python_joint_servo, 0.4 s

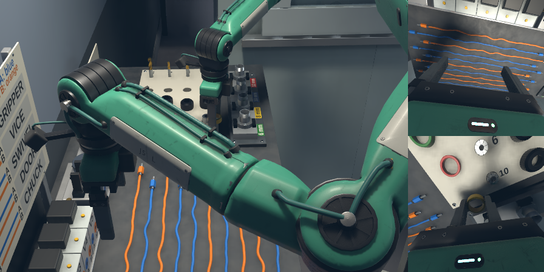R joints 33 46 -68 105 48 -79 70, 458 -235 925, 1 0 -100, -25 -97 0, 35. L joints 49 41 -49 92 61 -101 37, 619 297 1117, 0 0 -100, 0 -100 0, 110. Torso joints 900. Base. Camera 456 890 1676, 2 -81 -59, -100 -1 -2
right.servo_j([0.574, 0.800, -1.184, 1.829, 0.830, -1.371, 1.221])
right.gripper.move(0.035)
left.servo_j([0.860, 0.724, -0.860, 1.613, 1.058, -1.758, 0.650])
left.gripper.move(0.110)
torso.move(0.900)
base.move(0.000, 0.000, 0.000)

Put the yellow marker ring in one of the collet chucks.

right.servo_j([0.493, 1.040, -1.154, 2.006, 0.871, -1.295, 1.205])
right.gripper.move(0.024)
left.servo_j([0.861, 0.723, -0.860, 1.610, 1.058, -1.758, 0.649])
